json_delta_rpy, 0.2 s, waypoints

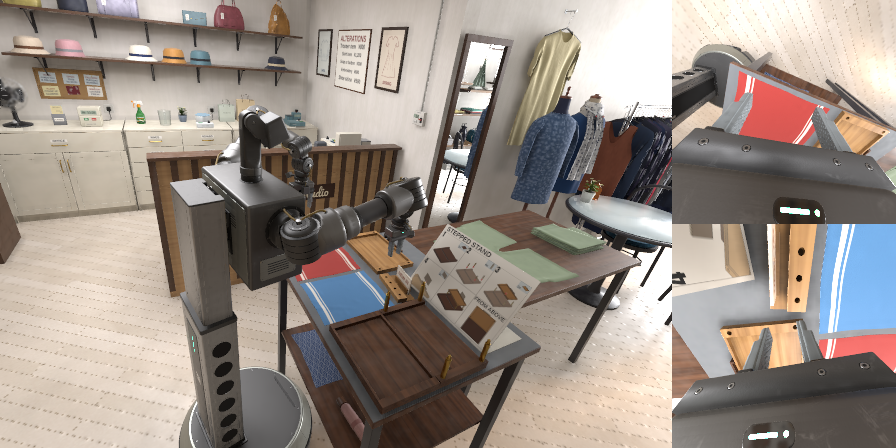R 618 -134 132, 0 0 -100, -100 7 0, 35. L 433 312 200, 0 0 -100, 100 -3 0, 83. Base. Camera -361 -903 854, 57 68 -45, 79 -61 8

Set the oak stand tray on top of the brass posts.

{"right": {"position": {"x": -8.2, "y": 51.4, "z": -20.2}, "rotation": {"roll": 0.0, "pitch": 0.0, "yaw": -3.0}}, "left": {"position": {"x": 45.8, "y": -32.1, "z": -24.2}, "rotation": {"roll": 0.0, "pitch": 0.0, "yaw": -2.0}, "grip": 0.57}}
